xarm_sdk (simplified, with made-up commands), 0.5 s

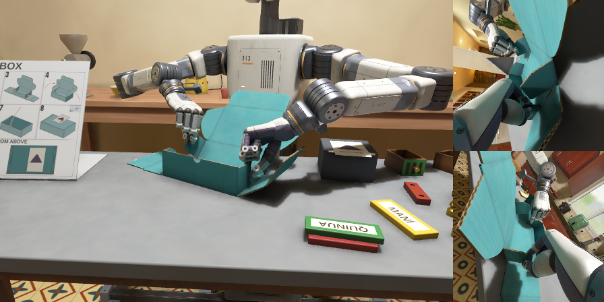R 506 -27 57, 26 14 -96, 29 93 21, 0, tips 14 39 124, 17 50 125, 6 45 63, -10 42 56, -22 42 51. L 580 185 33, 51 -14 -85, 11 99 -10, 0, tips 14 -43 122, 16 -54 126, 6 -45 62, -10 -43 56, -22 -41 51. Base. Camera 1151 444 287, -83 -46 -31, -49 87 1
right.set_servo_cartesian([506.3, -27.1, 57.4, 167.4, 11.7, 160.1])
right.set_gripper_position(0)
right.move_thumb(14.4, 38.5, 123.7)
right.move_index(16.8, 50.1, 125.2)
right.move_middle(6.4, 44.6, 63.1)
right.move_ring(-10.3, 42.1, 56.1)
right.move_little(-22.0, 41.9, 50.7)
left.set_servo_cartesian([579.8, 185.2, 33.4, -173.4, 31.4, 177.2])
left.set_gripper_position(0)
left.move_thumb(14.4, -42.9, 122.4)
left.move_index(16.2, -53.7, 126.0)
left.move_middle(6.4, -44.9, 62.3)
left.move_ring(-10.2, -43.3, 56.3)
left.move_little(-21.7, -41.4, 51.2)
base.move(0.0, 0.0, 0.0)

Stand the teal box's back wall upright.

right.set_servo_cartesian([536.5, -21.8, 25.4, 165.2, 7.1, 160.5])
right.set_gripper_position(2)
right.move_thumb(17.6, 58.0, 116.0)
right.move_index(20.6, 30.9, 116.6)
right.move_middle(6.5, 44.7, 63.0)
right.move_ring(-10.1, 41.9, 56.3)
right.move_little(-21.6, 41.9, 50.5)
left.set_servo_cartesian([580.3, 186.0, 17.8, -174.0, 29.8, 176.6])
left.set_gripper_position(3)
left.move_thumb(19.9, -71.5, 107.5)
left.move_index(24.3, -17.9, 104.9)
left.move_middle(6.4, -44.8, 62.2)
left.move_ring(-10.3, -43.5, 56.0)
left.move_little(-21.0, -40.7, 51.6)
